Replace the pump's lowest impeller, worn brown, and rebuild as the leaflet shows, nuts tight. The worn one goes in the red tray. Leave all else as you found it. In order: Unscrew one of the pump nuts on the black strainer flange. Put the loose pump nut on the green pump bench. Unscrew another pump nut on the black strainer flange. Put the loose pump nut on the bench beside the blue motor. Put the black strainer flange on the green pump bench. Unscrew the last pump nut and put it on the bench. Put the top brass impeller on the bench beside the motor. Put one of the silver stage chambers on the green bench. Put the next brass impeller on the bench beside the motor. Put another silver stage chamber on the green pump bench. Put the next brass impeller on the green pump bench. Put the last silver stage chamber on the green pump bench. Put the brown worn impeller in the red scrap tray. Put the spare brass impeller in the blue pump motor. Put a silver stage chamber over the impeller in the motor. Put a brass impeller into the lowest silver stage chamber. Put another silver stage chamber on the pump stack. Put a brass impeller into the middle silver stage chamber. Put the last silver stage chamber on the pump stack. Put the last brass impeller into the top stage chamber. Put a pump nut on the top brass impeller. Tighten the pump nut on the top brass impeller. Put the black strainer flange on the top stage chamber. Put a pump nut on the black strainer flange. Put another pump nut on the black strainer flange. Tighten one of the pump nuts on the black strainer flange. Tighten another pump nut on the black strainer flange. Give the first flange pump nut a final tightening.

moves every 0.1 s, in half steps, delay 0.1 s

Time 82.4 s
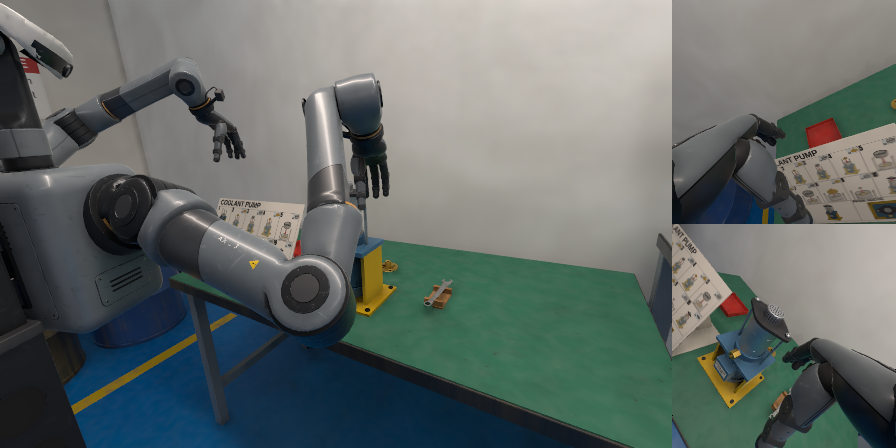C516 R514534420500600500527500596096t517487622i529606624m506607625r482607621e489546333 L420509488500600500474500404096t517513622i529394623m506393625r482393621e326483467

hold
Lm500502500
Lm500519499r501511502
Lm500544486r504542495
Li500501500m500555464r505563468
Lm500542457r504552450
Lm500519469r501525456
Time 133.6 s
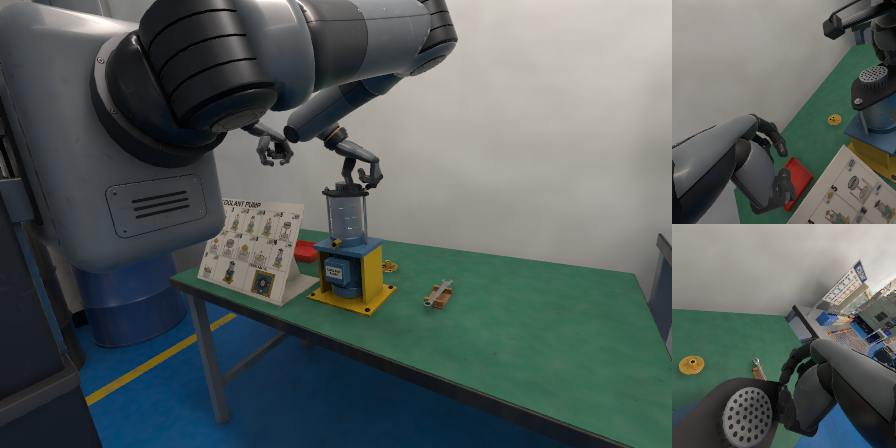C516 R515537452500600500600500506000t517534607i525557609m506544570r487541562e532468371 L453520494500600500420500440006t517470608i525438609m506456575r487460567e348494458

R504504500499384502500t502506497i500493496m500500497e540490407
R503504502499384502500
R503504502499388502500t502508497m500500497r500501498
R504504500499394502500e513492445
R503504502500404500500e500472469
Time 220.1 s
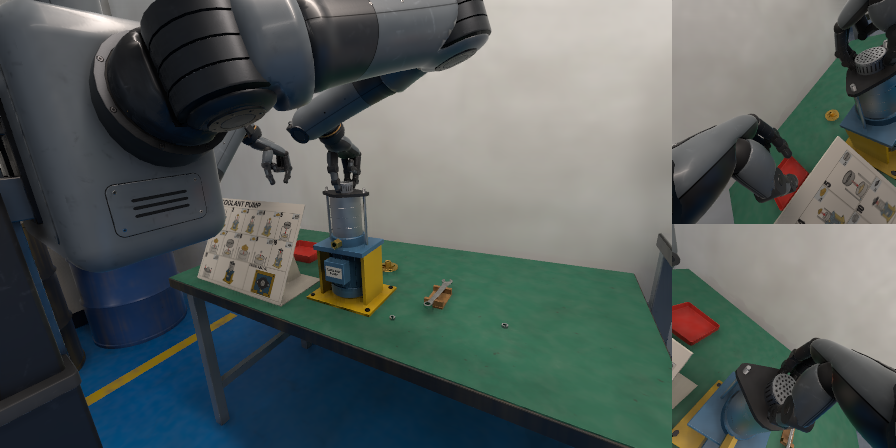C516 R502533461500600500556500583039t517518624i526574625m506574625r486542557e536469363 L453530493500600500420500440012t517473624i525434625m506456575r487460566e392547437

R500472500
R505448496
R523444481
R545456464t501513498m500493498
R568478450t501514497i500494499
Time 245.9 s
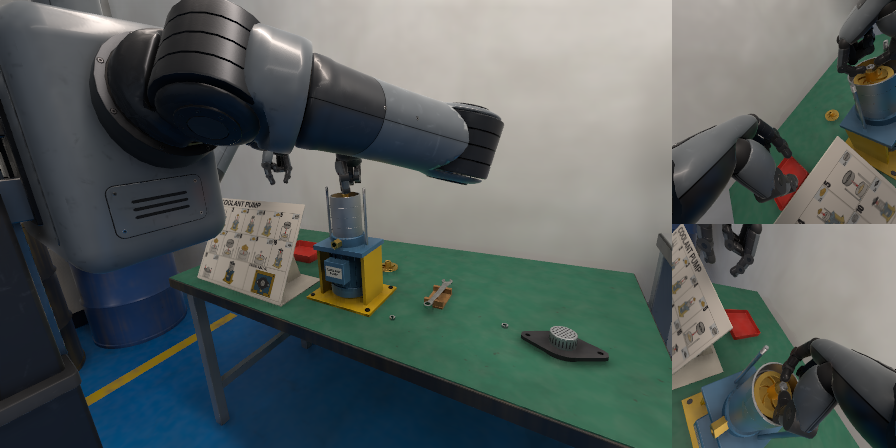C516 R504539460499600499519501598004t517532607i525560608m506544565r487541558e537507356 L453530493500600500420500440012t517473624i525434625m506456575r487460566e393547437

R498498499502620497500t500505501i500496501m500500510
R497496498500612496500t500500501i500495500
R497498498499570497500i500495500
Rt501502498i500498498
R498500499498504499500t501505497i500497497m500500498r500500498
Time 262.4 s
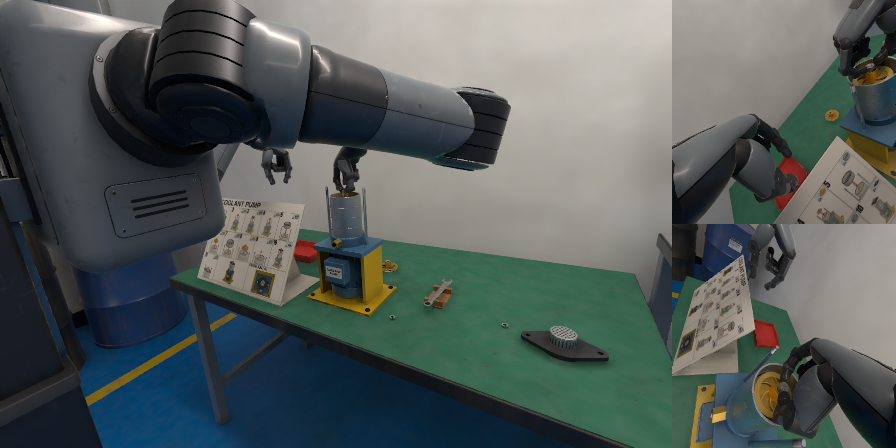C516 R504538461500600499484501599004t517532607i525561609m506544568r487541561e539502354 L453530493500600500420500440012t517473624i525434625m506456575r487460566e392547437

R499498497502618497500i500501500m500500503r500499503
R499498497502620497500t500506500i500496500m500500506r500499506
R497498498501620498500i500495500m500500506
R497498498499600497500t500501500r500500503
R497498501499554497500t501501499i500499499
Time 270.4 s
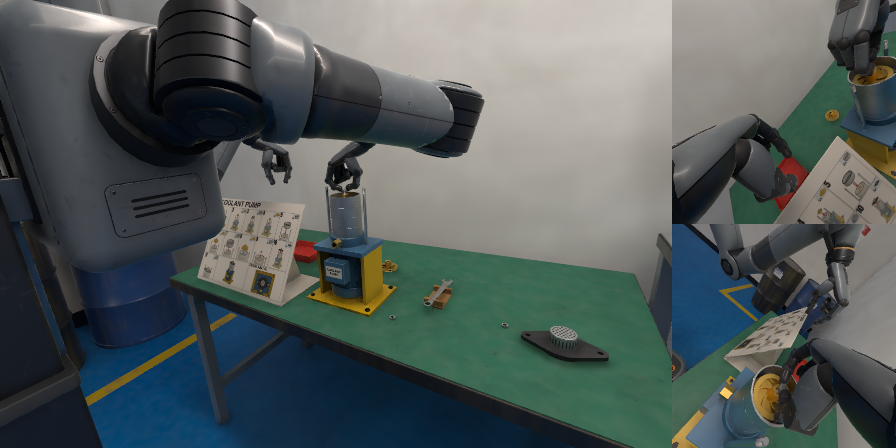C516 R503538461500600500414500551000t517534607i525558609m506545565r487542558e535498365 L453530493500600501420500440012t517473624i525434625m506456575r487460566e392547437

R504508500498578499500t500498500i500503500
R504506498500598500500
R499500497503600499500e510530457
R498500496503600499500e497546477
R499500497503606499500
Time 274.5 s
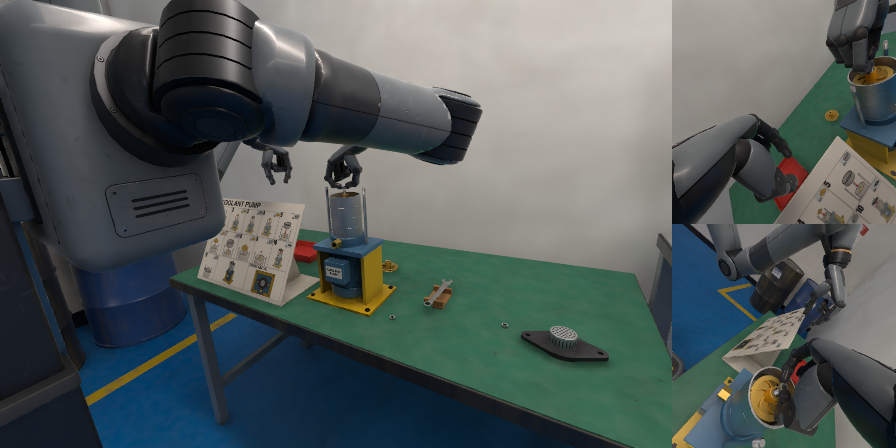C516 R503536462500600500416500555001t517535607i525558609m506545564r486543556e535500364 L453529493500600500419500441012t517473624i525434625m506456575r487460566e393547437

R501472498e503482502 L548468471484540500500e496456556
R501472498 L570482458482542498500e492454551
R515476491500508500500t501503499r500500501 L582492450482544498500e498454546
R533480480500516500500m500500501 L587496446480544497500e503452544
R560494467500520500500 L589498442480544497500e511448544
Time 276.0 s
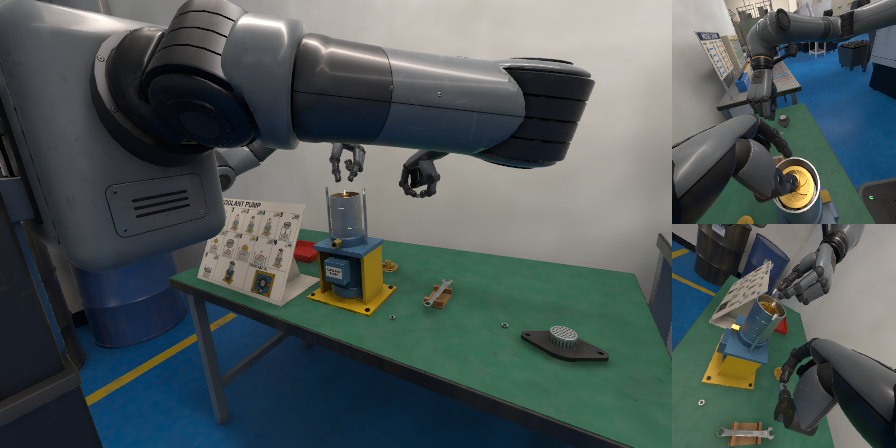C516 R550542435500600500453500588001t517534608i525558609m506545565r486543558e545499329 L504528461481591463410500545012t517473624i525433625m506456575r487460566e419517455

R570566458500530500500 L497500501
R565576463500532500500
R562584468501532498500 L500500500
R554590470501532498500t501504498
R546594474500532500500t501505498i500495497m500500499
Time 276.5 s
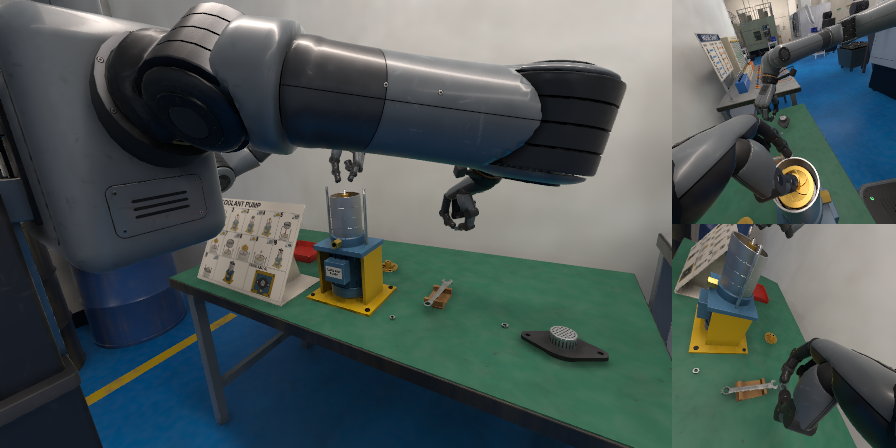C516 R569562425500600500480500598001t517534608i525558609m506545565r486543558e543503320 L504528461482591463410500544012t517473624i525433625m506456575r487460566e418517455

R539598479498530499500t501506498i500494497r500500499
R532602482499530497500t501507497
R524604487501530498500i500493496m500500499
R518604490501528498500t501508497
R513604494501526498500
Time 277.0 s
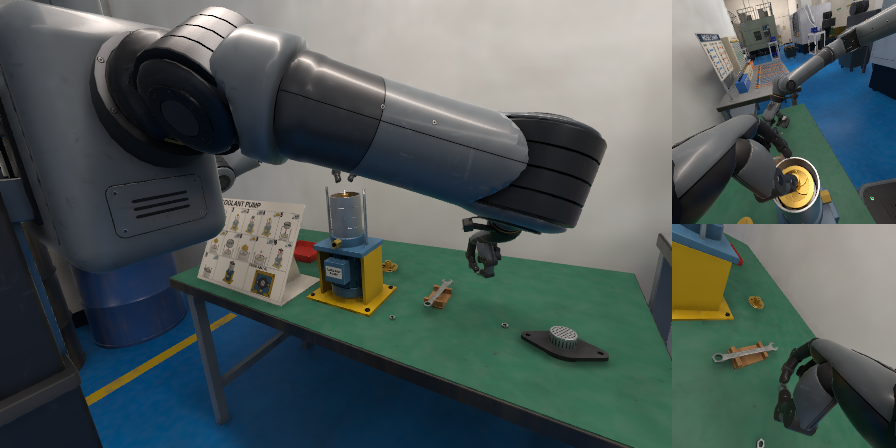C516 R579588419499600499509501600000t517535608i525558609m506545564r486543557e540513320 L504528461482591463410500544012t517473624i525433625m506456575r487460566e418517455

R508598498501524498500
R502580501501520498500r500500499
R499556502501514498500
R499530502
Rt501506497e500500504
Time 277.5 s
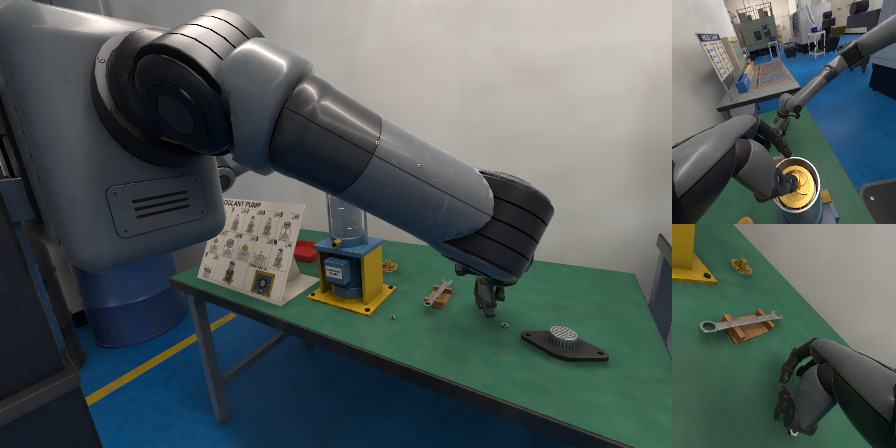C516 R581612418499600500528500596000t517535608i525558609m506545564r486543556e535525326 L504528461482591463410500544012t517473624i525433625m506456575r487460566e418517455

Rt501504498i500496498
Rt501503498r500500501
Rt500503498m500500501
R498502499r500500502
R498506499m500499502
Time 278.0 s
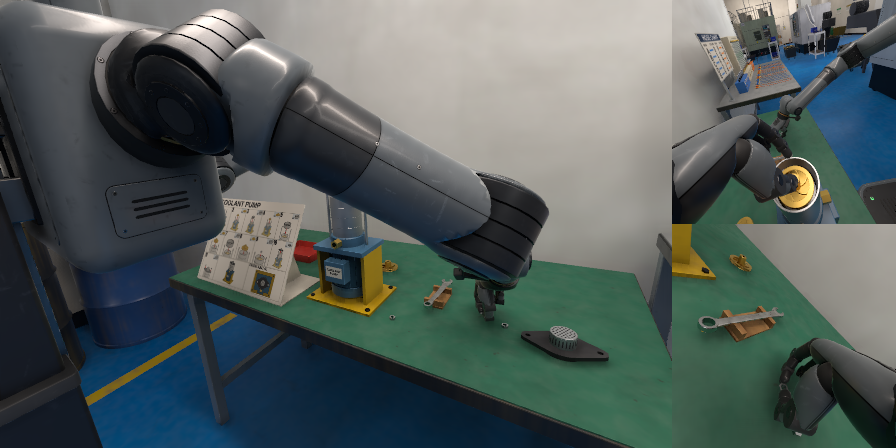C516 R581613418500600500529500596001t517534608i525558609m506545564r486543557e535525326 L504528461482591463410500544012t517473624i525433625m506456575r487460566e418517455

R500506500
R500506500
R500506500
R500506500
R500506500
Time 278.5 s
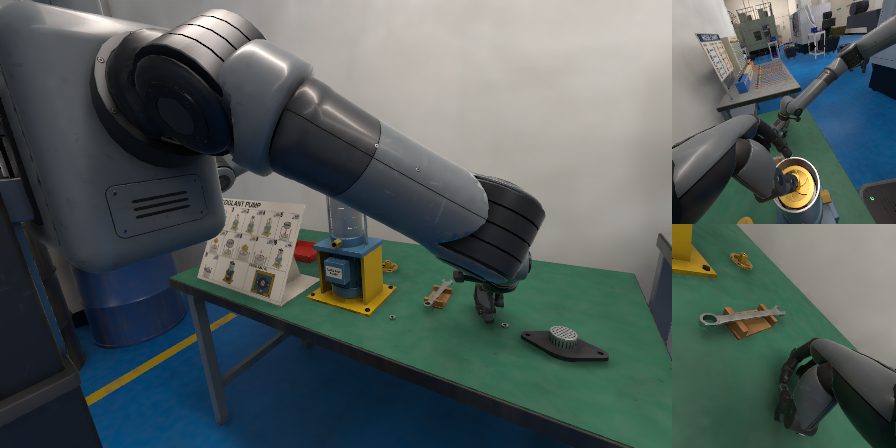C516 R581614418500600500529500596000t516534608i525558609m506544566r487543558e534526327 L504528461482591463410500544012t517473624i525433625m506456575r487460566e418517455

R500508500
R500500500t502505498
Ri500496498m500501499r500500499
Rm500501498
Rt501505498
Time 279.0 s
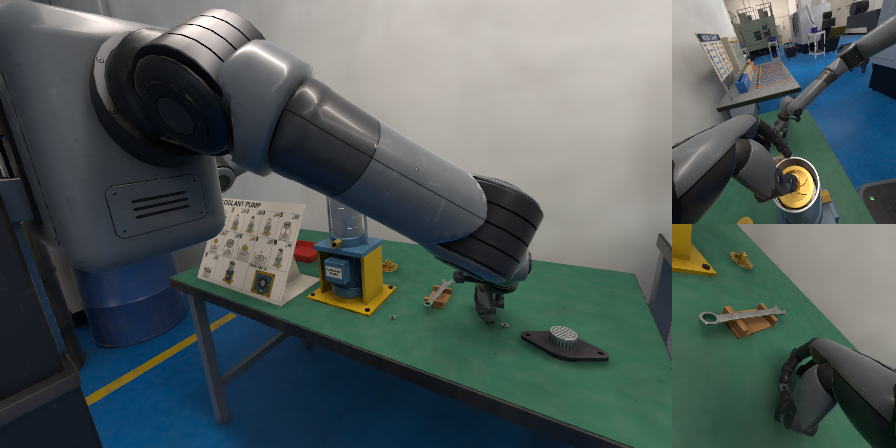C516 R582615418500600500529500596000t517534607i525558609m506544566r487543558e534526327 L504528461482591463410500544012t517473624i525433625m506456575r487460566e418517455

Rr500500499
hold
Ri500496498
Rt500502499i500498499 L500516500
Rt500499500i500501500r500500501 L498536499
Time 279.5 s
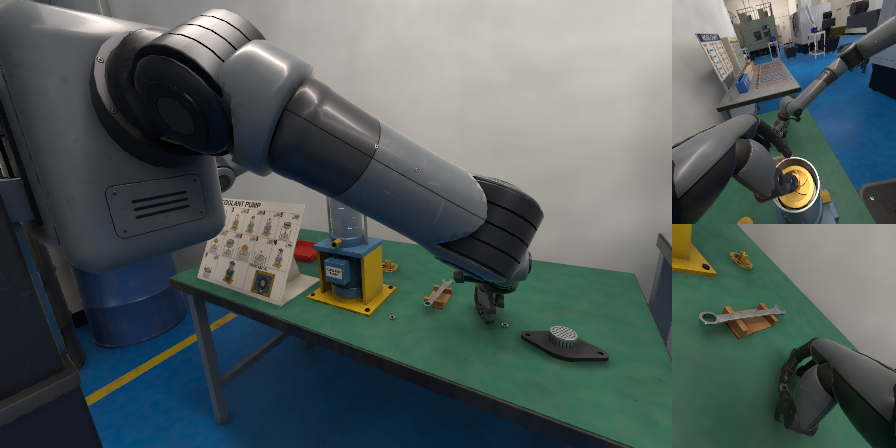C516 R582615418500600500529500596000t516534607i525558609m506545564r486543557e534526327 L504528461482591463410500544012t517473624i525433625m506456575r487460566e418517455

L498542499
Rt500498500i500502500 L500536500
Rt500497500i500503500 L500528500
R498498499t500496500i500504500 L500524500t500498500i500503500
R498484499i500504500m500499503r500499502 L500514500t500495500i499506500
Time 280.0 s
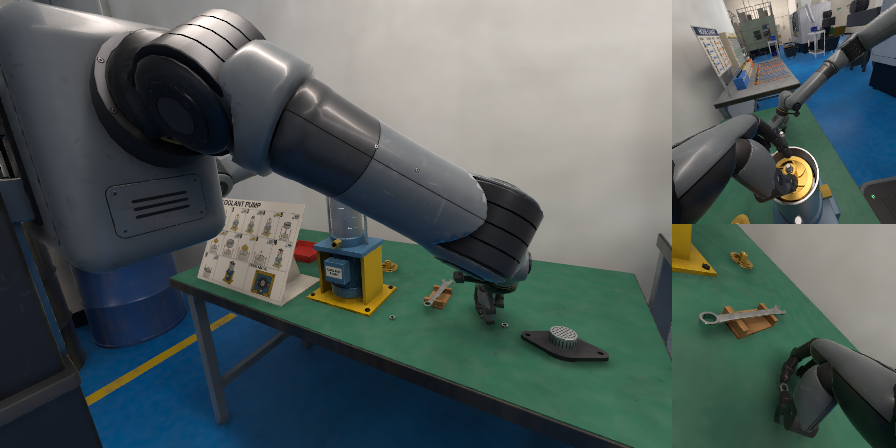C516 R582615418500600500529500596003t516532607i525560609m506545564r486543558e534526327 L504537461482591463410500544012t517473624i525433625m506456575r487460566e417521453

R500466500t501498500m500500506r500499505 Lt500495500
R500452500m500500506r500498506 L498500499t500499500i499506500
R500446500m500500506r500499505 Lt500498499i500502499
R501446498500502500500m500499505r500499504 Lt501493498i500507497m500500499r500500499
R500448500m500499504r500500503 L500500500t501488497i499511496m500500497r500500497
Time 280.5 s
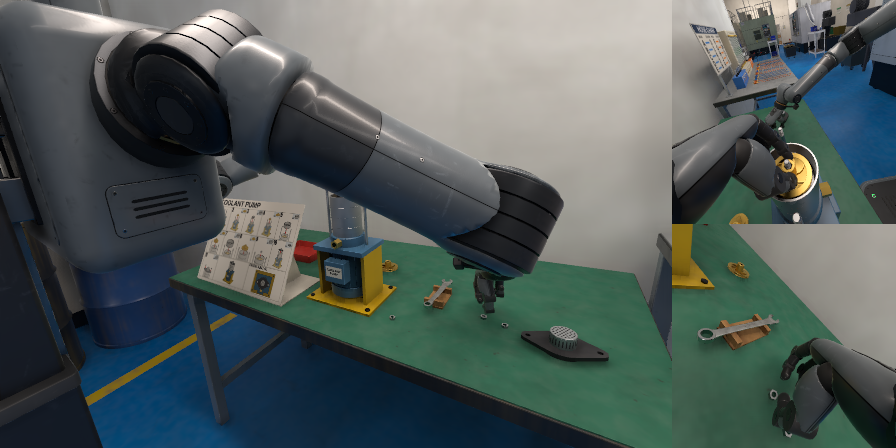C516 R581605418500600500529500596008t517529607i525564609m506544570r487541563e536522323 L504539461482591463410500544007t516471624i525439626m506456575r487460566e416522453

R500454500 Lt502486496i499513495
R500462500r500500501 Lm500500497r500500497
R500478500 Lm500500497r500500497
Lm500500497
Lm500500497r500500497
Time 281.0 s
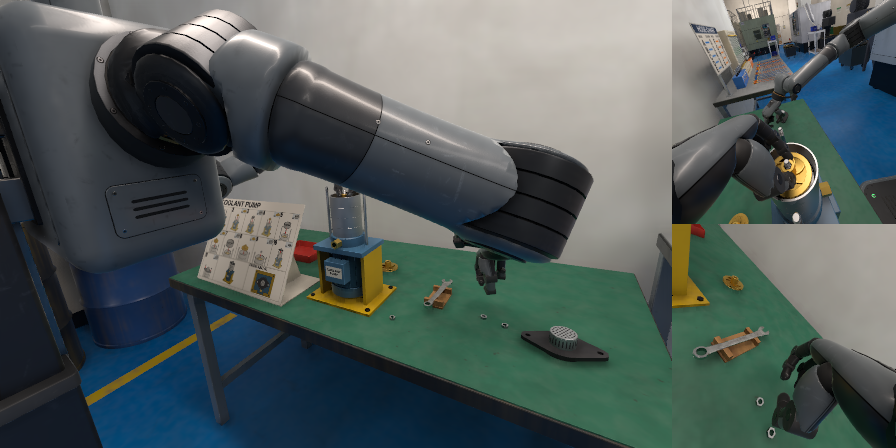C516 R581595418500600500529500596008t517529607i525564609m506543574r487540566e538518319 L504539460482591463410500544005t516469623i525440625m506456571r487460562e416522453

hold
Lm500500497r500499497
Rt500498503i500503504m500500503
Rt499489511i501514513m500502517
Rt500477516i502530516m500522540 Lm500499498r500499498
Rt500466512i503535510m500545545
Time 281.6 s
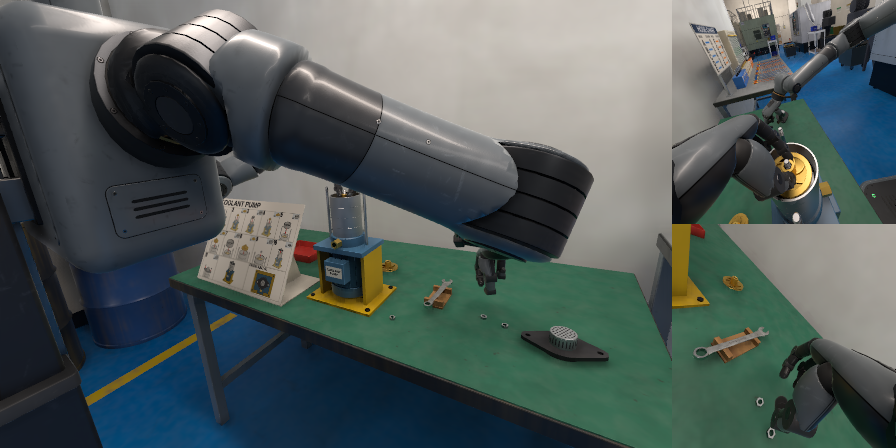C516 R581595418500600500530500596019t516523615i526573619m506543585r487540567e538518319 L504539461482591463410500544005t516469623i525440625m506456566r487459558e416522453

Rt501471505i503527501m500555532
Rt501481499m500538512
Rt500491498m500524501
hold
R500498500t499500500i500499500m500505499 L500498500
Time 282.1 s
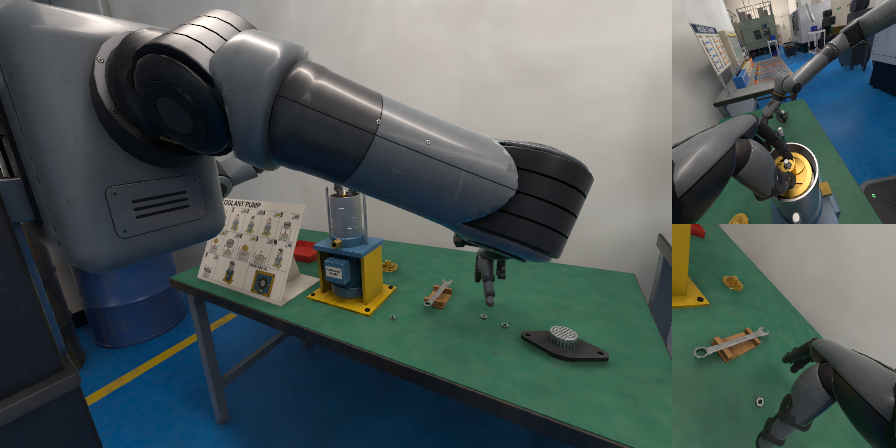C516 R581595418500600500530500596096t517488622i529605624m506603626r487540567e538518319 L504539461482591463410500544005t516469623i525440625m506455564r486458556e416522453

R498478499t500501500 L500478500
R497452501500502500500 L500454500
R493424503500506500500i500503499 L498434499500496500500
R488406504500506500500 L496426495500490500500
R481402507500506500500 L475444480500472500500t504487497m500500499r500499500
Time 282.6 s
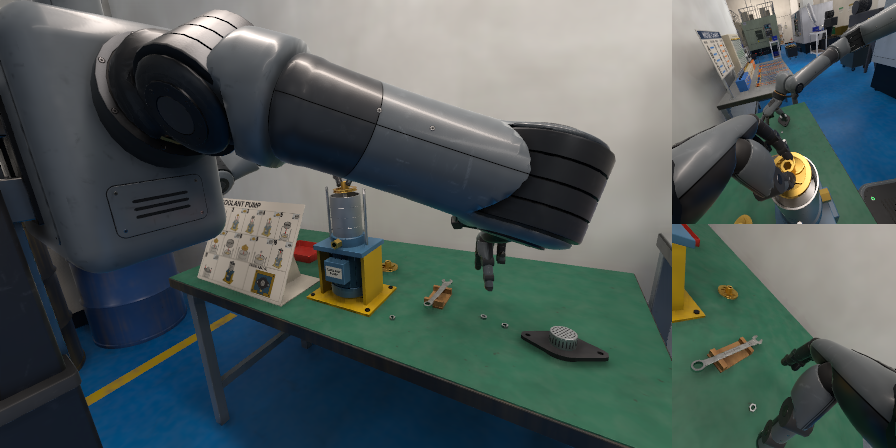C516 R581582419500600500532500595096t517489622i529601625m506605625r487540567e539514316 L504528460483591463409500542005t515469623i525440624m506455564r486458556e417519454

R474406512499508502500 L447472460500454500500
R465408519499508502500e510462495 L428496449500440500500
R458406523500508500500 L422512443500434500500
R448412527498508499500 L428526442498432499500
R441422532500508500500 L437536442497432501500
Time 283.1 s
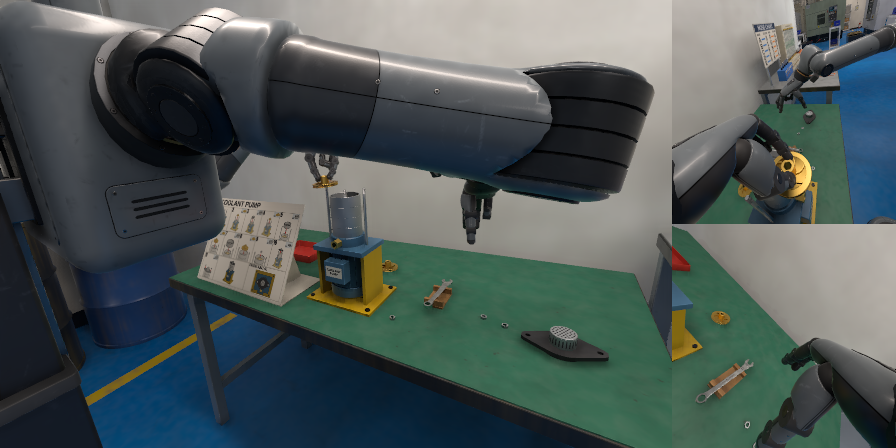C516 R572557423500600500539500592096t517489622i529602625m506605625r487540567e542504313 L489525449503591460400501493005t515469623i525440624m506455563r486457556e397534451

R432432538500508500500 L443546448499432502500e411560431
R426440541500508500500 L448556454500432500500e417554421
R428452540500506500500 L459558461500440500500e460570382
R436466536500504500500 L469556470500450500500t505487496e514582323
R443474531499504502500 L477556476499454502500e527562307
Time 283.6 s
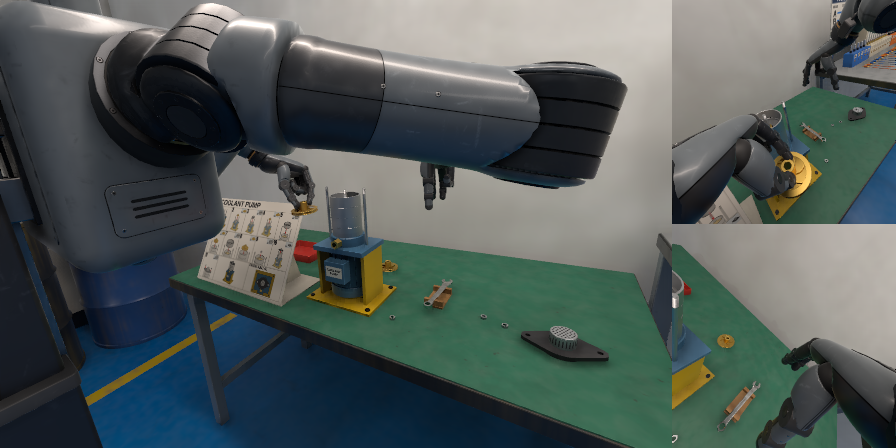C516 R553540434501600500545499589096t517489622i529602625m506605625r487540567e543502320 L475538437527591468423501437005t516469623i525440624m506455563r486457556e376552428

R440478533499506502500 L479566478501450503500e480526361
R424476543500506500500 L479584478501442503500e434502413
R408476551500506500500 L478600482499440502500e430492422
R407476553499506497500 L482604487500440500500e451488423
R410480551499506497500 L493602489502442501500e468490452
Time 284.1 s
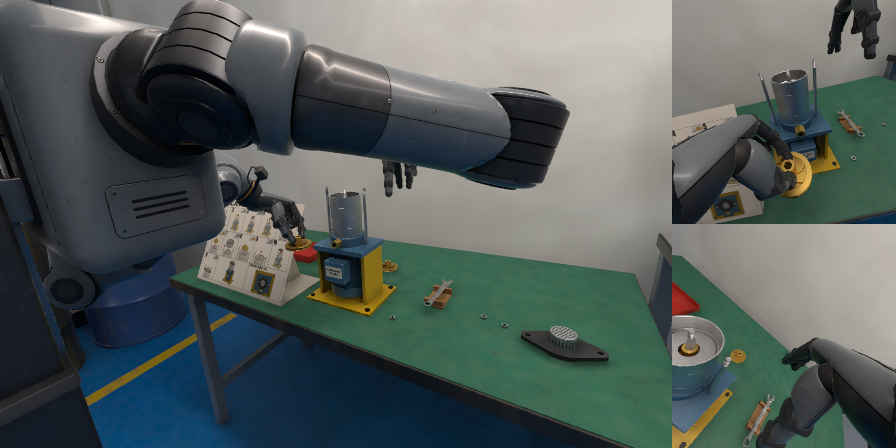C516 R532534445500600500550500586096t517489622i529603625m506605625r487540567e543505335 L470560432539591485465499406005t517469623i525440625m506455563r486457556e368559392

R411480549500506500500 L501602491502442501500e485494486
R413482550502506501500 L504604500500452500500e497500505
R414482548500506500500 L507602511500472500500e505502508
R426484541500504500500 L509596520500488500500e506504509
R445486529500504500500 L510590518e505504510
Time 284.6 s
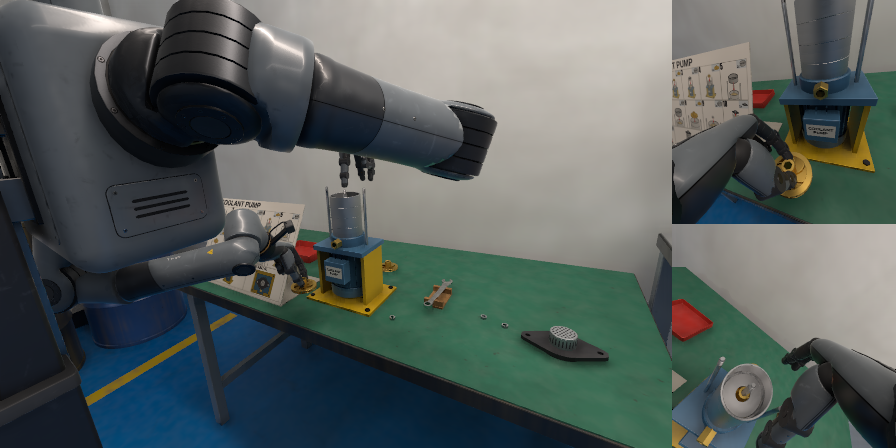C516 R508528458500600500555500583096t517489622i529603625m506605625r487540567e537505358 L471588433541591502504500400005t517469623i525440625m506455563r486457556e365558387

R469492516 L509578512e504502512
R490496505 L505558508e502500508
L501534503e500500504
hold
hold
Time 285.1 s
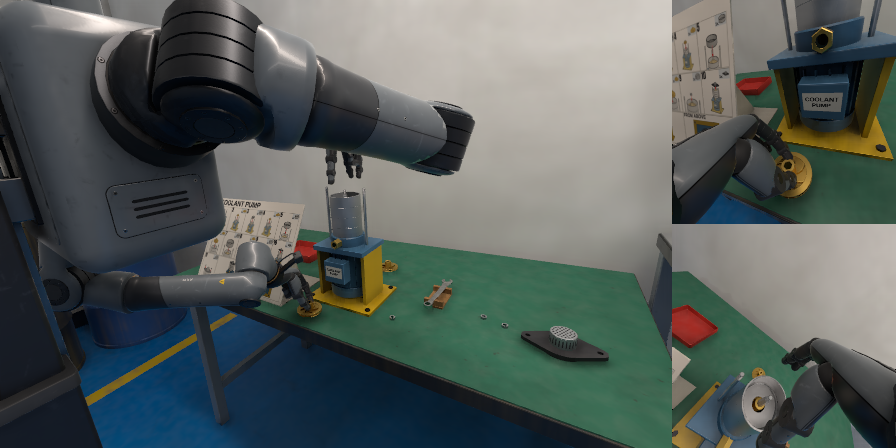C516 R503527461500600500557500582096t517489622i529603625m506605625r487540567e534504365 L472604435541591502505500400005t517469623i525440625m506455563r486457556e366558389

L500498500500498500500
hold
R500500500
hold
R500514500 L500502500
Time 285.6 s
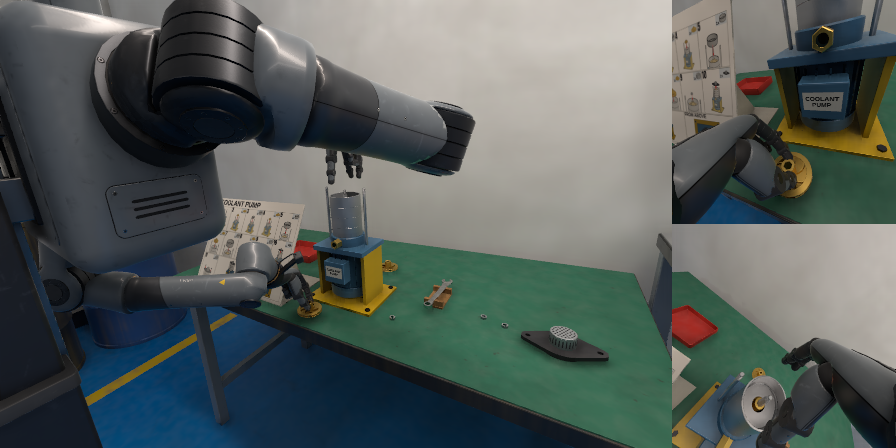C516 R503527461500600500557500582096t517489622i529603625m506605625r487540567e534504365 L472604435541591502506500400005t517469623i525440625m506455563r486457556e366558389

R500538500 L500506500
R500554500 L500508500
R500552500 L500510500
R500542500 L500510500
R498532499 L498510499
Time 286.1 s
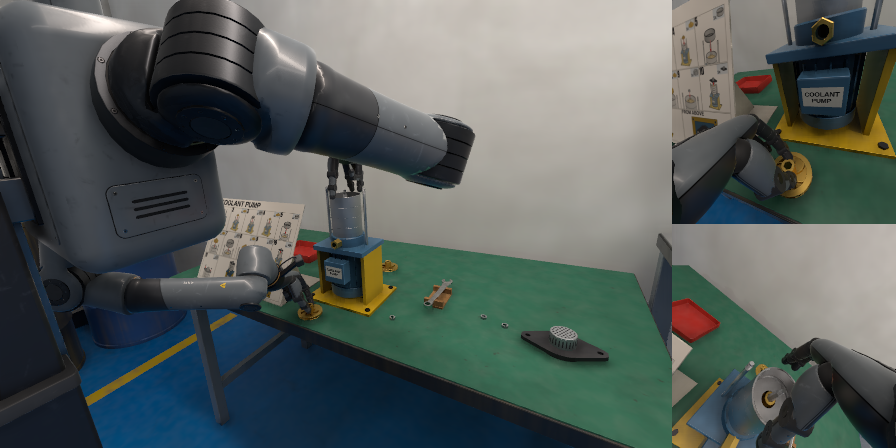C516 R503538461500600500557500582096t517489622i529603625m506605625r487540567e533509363 L473606435541591502506500400005t517469623i525440625m506455563r486457556e366558389

R498522499 L498508499
L498506499500502500500
hold
hold
Rt500511501i500496500m500496499 Lt502488497
Rt500517501i499490500m500490499
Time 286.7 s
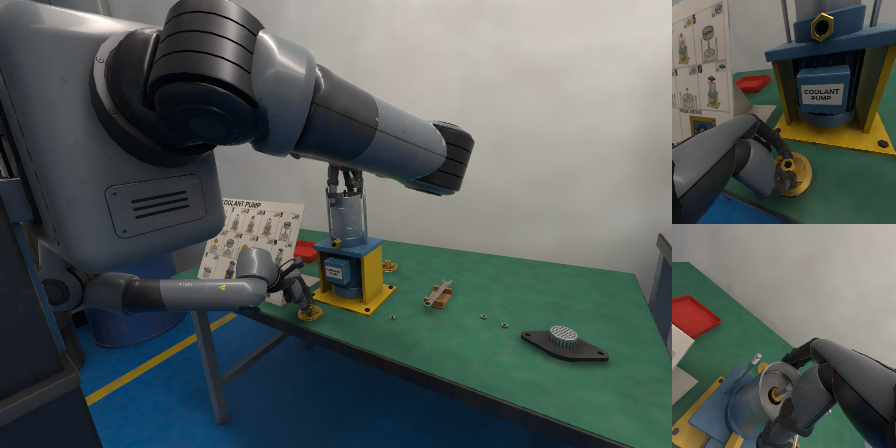C516 R503542461500600500557500582096t517489622i529603625m506605625r487540567e533511362 L473607435542591502505500400005t517469623i525439625m506455563r486457556e366558389

Rt500516501i499490500m500489500
Rt500501500i500505498m500487500
Rt500504501i501505500m500497501
Rt500510500i500499500m500499500r500500499
Rt500517501i499492501m500498500r500500497
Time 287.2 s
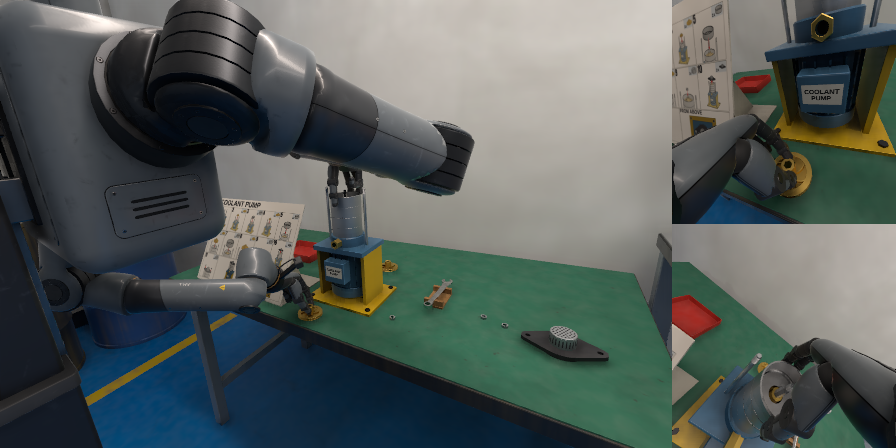C516 R503542461500600500557500582083t517498623i529601625m506594625r487540567e533511362 L473607435542591502505500400005t517469623i525439625m506455563r486457556e366558390

Rt501519501i499492501m500495500
Rm500493500r500500497
Rt501516500r500500497
Rr500500497
Rr500500497
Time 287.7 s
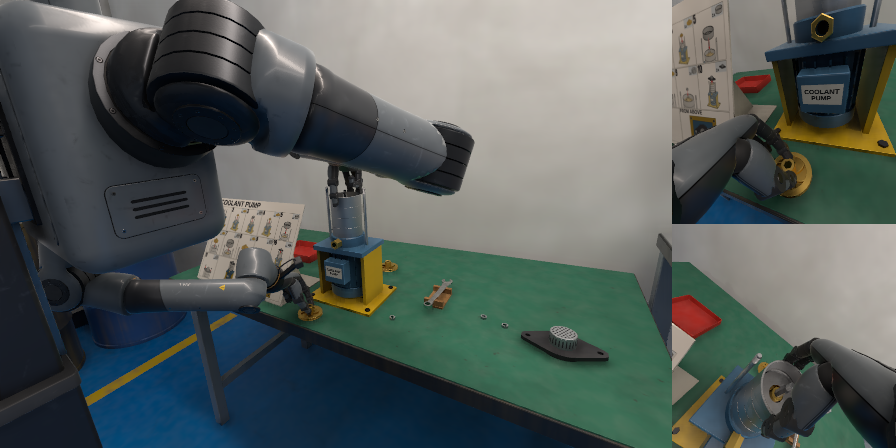C516 R502542461500600500557500582078t517502624i528596625m506596625r487540563e533511362 L473607435542591502505500400005t517469623i525439625m506455563r486457556e366558390

hold
Rr500501497
hold
hold
Rr500501498
hold
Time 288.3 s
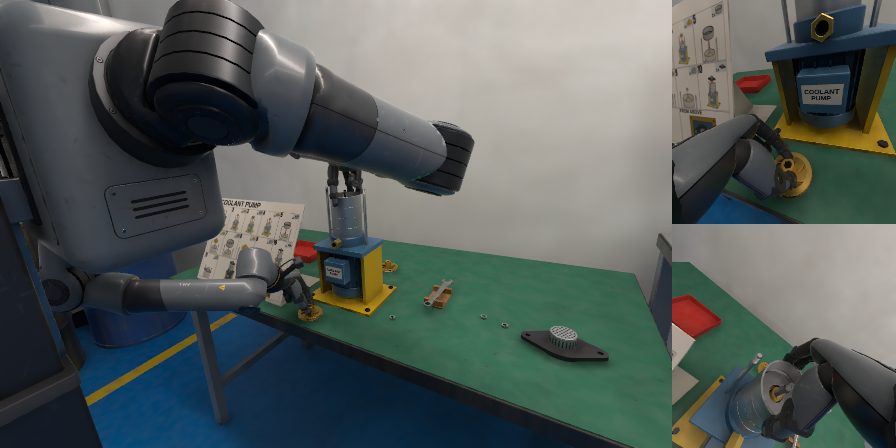C516 R502542461500600500557500582078t517502623i528596625m506596625r487542557e533511362 L473607435542591502505500400005t517469623i525439625m506455563r486457556e366558390

hold
L500500500500500500500
Lt501487497i499513496
hold
hold
L500500500
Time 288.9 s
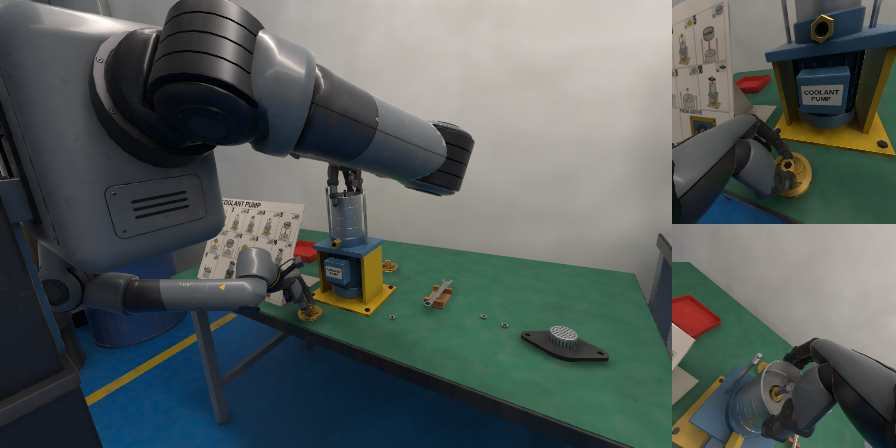C516 R502542461500600500557500582078t517502623i528596625m506596625r487542556e533511362 L473607435542591502505500400005t516469623i525439625m506455563r486457556e366558389

hold
hold
hold
R502474501 Lt502491498i499509497
R502444501 Lt501497499i500503499
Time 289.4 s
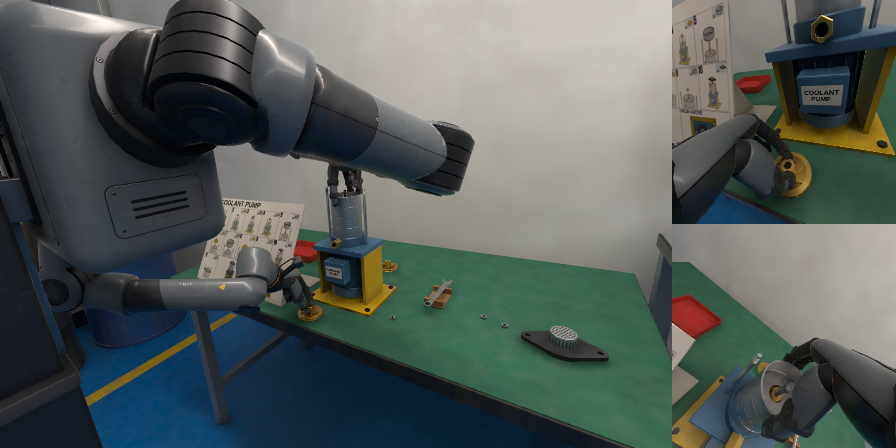C516 R502541461500600500557500582078t517502623i528596625m506596625r486542556e533511362 L473607435542591502505500400005t516469624i525439625m506455563r486457556e366558389

R502424501 L500504500t500501500i500499500
R501420494 L498506499t500501500i500499500
R522436469500496500500 L498506499t500502500i500498500
R545460438500494500500e536484438 L498502499t500503500i500498500
R562484418500496500500 L500480500t499505500i500496500
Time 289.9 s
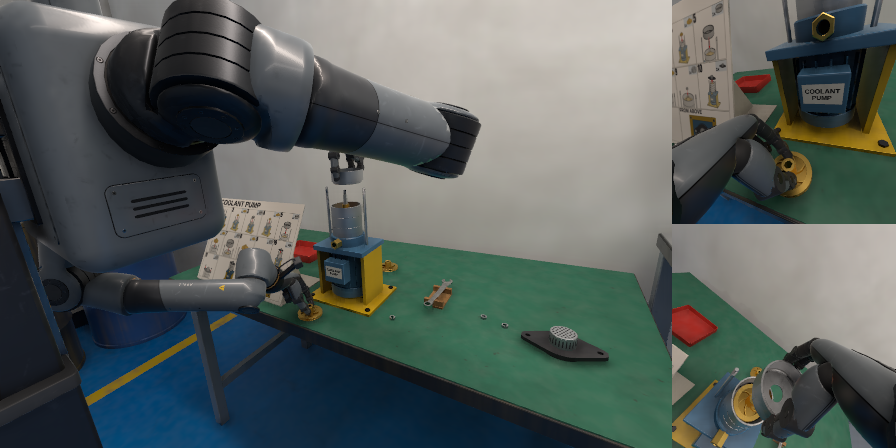C516 R506524457500600500555500583078t517502623i528597625m506596625r486542556e535505363 L472607435542591502505500400008t517470623i525437625m506455563r486457556e366558389

R566494411500496500500 L501454498t499505500
R564500410499494502500 L496428491t500502500m500501503r500501503
R563502412499494502500 L489412484t501500500m500500506r500502506e493496489
R563506412500496500500 L485404482499510502500t501499500m500499507r500503507e487496499
R563512412498496499500 L489402484499522502500t501499500m500500506r500502506e484496511
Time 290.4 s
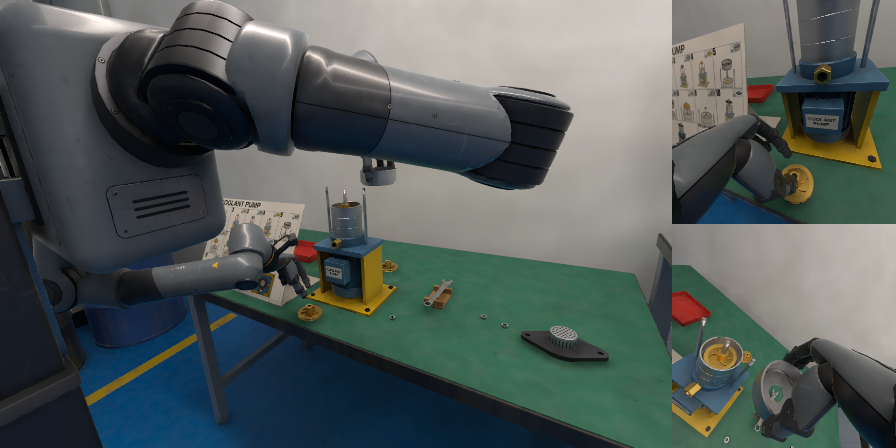C516 R524523433500600501551500586078t517502623i528597625m506596625r486542556e543504334 L471590433542591502504500400013t516475624i525433625m506456567r487459560e365558387

R562518414497494501500 L494400491500536500500m500500505r500501504e485498528
R563522417499494502500 L500398500500546500500m500501504r500500503e492500547
R562530418500494500500 L505398508499550502500e506500562
R559536419500494500500 L510398511500552500500e521500574
R553544425498494499500 L515402514500554500500e536502576
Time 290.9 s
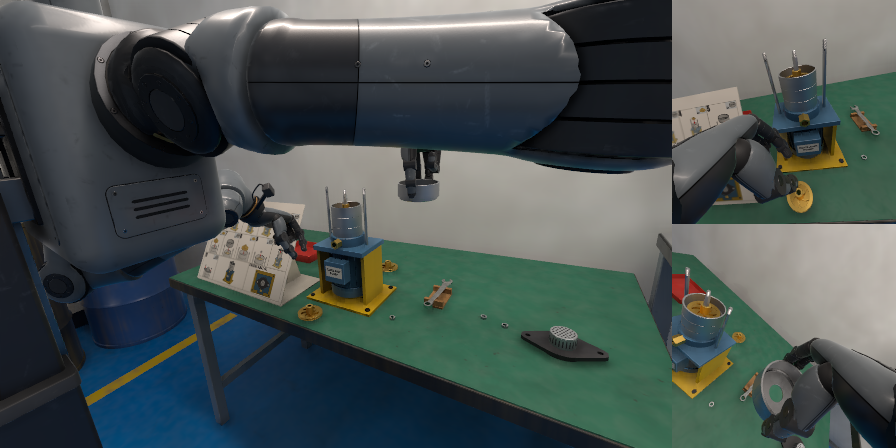C516 R541530410500600501546500589078t517502623i528597625m506596625r486542556e540496301 L470563432539591486466500406013t517474624i525433625m506456574r487460566e362557397

R552548431498496499500 L517406518500554500500e573512538
R550556434497496501500 L523410524499558502500e602510532
R549568436499494502500 L533412527499564502500e609496567
R547578439500494500500 L541418532500568500500e596474603
R541584445498494499500 L547426538500570500500e578452621
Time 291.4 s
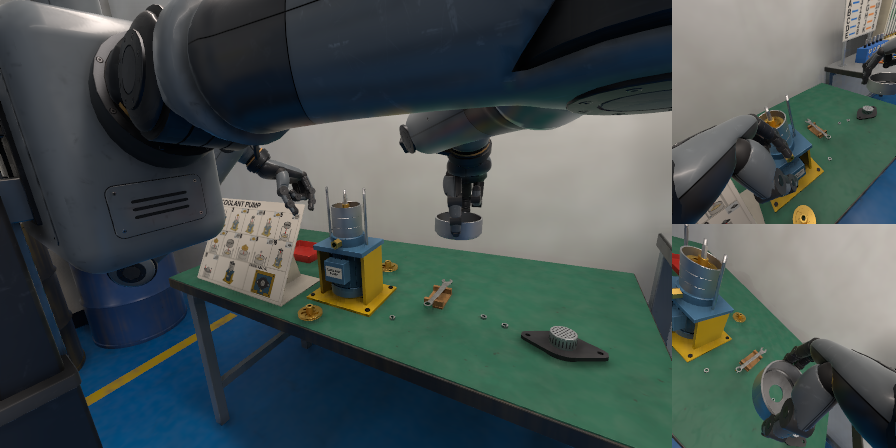C516 R555546391500600500541500591078t517502623i528597625m506596625r487542556e529488282 L477538437525591467421500438013t517474624i525433625m506456574r487460566e383558413

R533588454498494499500 L550436545500570500500e568434622
R528592461500494500500 L557446549498568499500e552418621
R524598465500494500500 L565460554498568499500e550404610
R519600472500494500500 L571472560498566499500e568402584
R515604479500494500500 L571488560498564499500e577404559
